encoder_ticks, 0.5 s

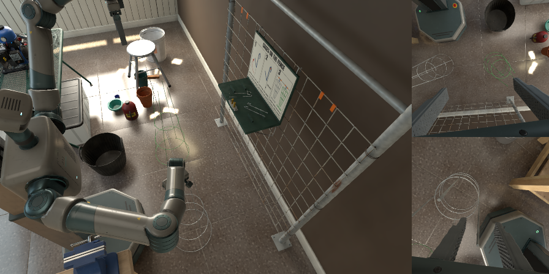R joints 95 38 -113 111 93 -75 -40, 523 -204 784, -13 -5 -99, -93 -34 14, 55. L joints -17 145 36 70 139 -110 16, 506 404 1358, 0 0 -100, 0 100 0, 128. Torso joints 623. Base. Camera 469 -735 1959, 24 56 -80, 93 -38 1
3133,2484,761,3306,3108,1192,1594,55,1858,3701,2454,2845,3634,794,2229,128,623,0,0,2048

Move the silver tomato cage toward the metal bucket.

3133,2483,761,3307,3109,1192,1595,10,1858,3701,2454,2845,3634,794,2229,128,623,0,0,2048
